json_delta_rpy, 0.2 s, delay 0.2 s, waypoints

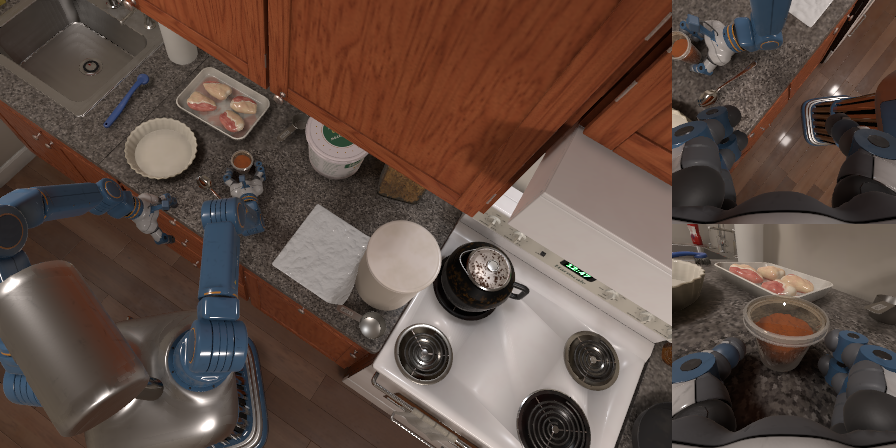R 657 -296 27, 98 -1 -19, 0 -100 7, 73, tips 0 -48 116, 15 47 117, -16 47 118. L 424 -65 227, -3 -53 -85, -100 7 0, 78, tips 0 52 116, 15 -49 118, -15 -49 118. Camera -145 -278 1534, 34 -18 -92, -20 -97 11

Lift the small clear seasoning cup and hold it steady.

{"right": {"position": {"x": 17.2, "y": 0.7, "z": -1.3}, "rotation": {"roll": 0.0, "pitch": 0.1, "yaw": 0.0}, "thumb": {"thumb_x": 0.0, "thumb_y": 0.0, "thumb_z": -0.1}, "index": {"index_x": 0.0, "index_y": 0.7, "index_z": -0.3}, "middle": {"middle_x": 0.0, "middle_y": 0.6, "middle_z": -0.3}}, "left": {"position": {"x": 0.1, "y": 0.2, "z": 0.0}, "grip": 0.69, "thumb": {"thumb_x": 0.0, "thumb_y": 0.3, "thumb_z": 0.1}, "index": {"index_x": 0.0, "index_y": -0.4, "index_z": 0.0}, "middle": {"middle_x": 0.0, "middle_y": -0.3, "middle_z": 0.0}}}
